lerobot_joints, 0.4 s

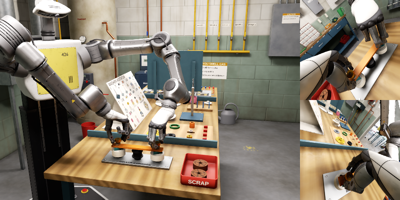R joints 104 35 -128 110 6 -6 94, 522 57 872, 0 -1 -100, 23 97 -1, 33, tips 15 26 134, 26 75 135, 7 76 135, -11 43 69. L joints 90 52 -120 80 -19 33 97, 667 151 870, 0 2 -100, -20 98 2, 33, tips 15 -27 134, 26 -75 135, 7 -76 135, -11 -43 69. Torso joints 694. Base. Camera 1366 -557 1324, -70 67 -26, 69 72 -1
{"right_j1.pos": 104.1, "right_j2.pos": 35.0, "right_j3.pos": -128.4, "right_j4.pos": 110.5, "right_j5.pos": 6.3, "right_j6.pos": -6.3, "right_j7.pos": 94.4, "right_grip.pos": 32, "right_thumb_x.pos": 14.6, "right_thumb_y.pos": 25.9, "right_thumb_z.pos": 133.7, "right_index_x.pos": 25.8, "right_index_y.pos": 75.1, "right_index_z.pos": 135.0, "right_middle_x.pos": 6.9, "right_middle_y.pos": 76.1, "right_middle_z.pos": 134.9, "right_ring_x.pos": -10.6, "right_ring_y.pos": 43.4, "right_ring_z.pos": 69.1, "left_j1.pos": 89.9, "left_j2.pos": 52.4, "left_j3.pos": -119.8, "left_j4.pos": 79.7, "left_j5.pos": -18.6, "left_j6.pos": 32.6, "left_j7.pos": 96.7, "left_grip.pos": 32, "left_thumb_x.pos": 14.7, "left_thumb_y.pos": -26.8, "left_thumb_z.pos": 133.9, "left_index_x.pos": 25.8, "left_index_y.pos": -75.3, "left_index_z.pos": 135.3, "left_middle_x.pos": 6.6, "left_middle_y.pos": -76.2, "left_middle_z.pos": 135.2, "left_ring_x.pos": -10.6, "left_ring_y.pos": -43.5, "left_ring_z.pos": 69.1, "t1.pos": 694.3, "forward.pos": 0.0, "left.pos": 0.0, "turn_left.pos": 0.0}

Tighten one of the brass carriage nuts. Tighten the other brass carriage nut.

{"right_j1.pos": 102.2, "right_j2.pos": 29.9, "right_j3.pos": -126.8, "right_j4.pos": 89.2, "right_j5.pos": -5.8, "right_j6.pos": 36.8, "right_j7.pos": 72.0, "right_grip.pos": 18, "right_thumb_x.pos": 15.6, "right_thumb_y.pos": 35.3, "right_thumb_z.pos": 134.7, "right_index_x.pos": 25.8, "right_index_y.pos": 68.3, "right_index_z.pos": 135.0, "right_middle_x.pos": 6.9, "right_middle_y.pos": 70.1, "right_middle_z.pos": 134.9, "right_ring_x.pos": -10.6, "right_ring_y.pos": 43.0, "right_ring_z.pos": 70.8, "left_j1.pos": 106.0, "left_j2.pos": 48.8, "left_j3.pos": -142.7, "left_j4.pos": 100.1, "left_j5.pos": -9.3, "left_j6.pos": -8.6, "left_j7.pos": 135.1, "left_grip.pos": 20, "left_thumb_x.pos": 15.7, "left_thumb_y.pos": -33.5, "left_thumb_z.pos": 134.5, "left_index_x.pos": 25.8, "left_index_y.pos": -70.3, "left_index_z.pos": 135.3, "left_middle_x.pos": 6.6, "left_middle_y.pos": -67.1, "left_middle_z.pos": 135.1, "left_ring_x.pos": -10.6, "left_ring_y.pos": -43.8, "left_ring_z.pos": 70.8, "t1.pos": 692.1, "forward.pos": -0.1, "left.pos": 0.1, "turn_left.pos": 0.0}
